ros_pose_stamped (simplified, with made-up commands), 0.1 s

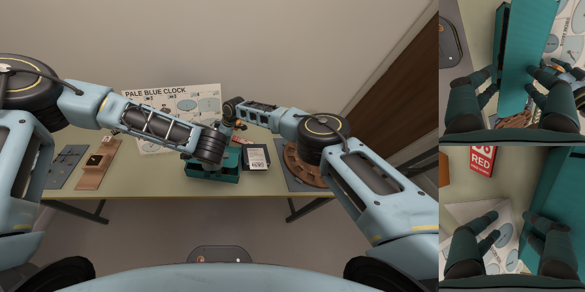R 612 -9 901, 14 21 -97, -99 2 -14, 37, tips 19 -29 131, 19 24 130, -19 24 130, -19 -29 131. L 421 23 998, 41 1 -91, 91 2 41, 47, tips 18 31 131, 19 -32 131, -19 -33 131, -19 31 132. Base. Head 0 52. Camera 130 0 1463, 61 0 -79, 0 -100 0
right_pose: {position: {x: 0.6116, y: -0.0092, z: 0.9006}, orientation: {x: -0.699, y: 0.704, z: 0.024, w: 0.125}}
right_gripper: {position: 0.0371}
right_thumb: {thumb_x: 0.0188, thumb_y: -0.0291, thumb_z: 0.1313}
right_index: {index_x: 0.0186, index_y: 0.0243, index_z: 0.1298}
right_middle: {middle_x: -0.0186, middle_y: 0.0244, middle_z: 0.1305}
right_ring: {ring_x: -0.0186, ring_y: -0.0288, ring_z: 0.1310}
left_pose: {position: {x: 0.4212, y: 0.0228, z: 0.9981}, orientation: {x: 0.683, y: 0.700, z: 0.150, w: 0.147}}
left_gripper: {position: 0.0465}
left_thumb: {thumb_x: 0.0182, thumb_y: 0.0308, thumb_z: 0.1311}
left_index: {index_x: 0.0186, index_y: -0.0320, index_z: 0.1313}
left_middle: {middle_x: -0.0186, middle_y: -0.0326, middle_z: 0.1310}
left_ring: {ring_x: -0.0186, ring_y: 0.0313, ring_z: 0.1316}
base: {forward: 0.0000, left: 0.0000, turn_left: 0.000}
head: {pan: 0.000, tilt: 0.908}

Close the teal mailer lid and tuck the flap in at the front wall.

right_pose: {position: {x: 0.6083, y: -0.0049, z: 0.8935}, orientation: {x: -0.707, y: 0.697, z: 0.032, w: 0.116}}
right_gripper: {position: 0.0427}
right_thumb: {thumb_x: 0.0188, thumb_y: -0.0298, thumb_z: 0.1312}
right_index: {index_x: 0.0186, index_y: 0.0303, index_z: 0.1318}
right_middle: {middle_x: -0.0186, middle_y: 0.0304, middle_z: 0.1315}
right_ring: {ring_x: -0.0186, ring_y: -0.0288, ring_z: 0.1311}
left_pose: {position: {x: 0.4213, y: 0.0222, z: 0.9970}, orientation: {x: 0.684, y: 0.700, z: 0.149, w: 0.145}}
left_gripper: {position: 0.0459}
left_thumb: {thumb_x: 0.0178, thumb_y: 0.0299, thumb_z: 0.1310}
left_index: {index_x: 0.0186, index_y: -0.0319, index_z: 0.1314}
left_middle: {middle_x: -0.0186, middle_y: -0.0317, middle_z: 0.1303}
left_ring: {ring_x: -0.0186, ring_y: 0.0306, ring_z: 0.1318}
head: {pan: 0.000, tilt: 0.905}
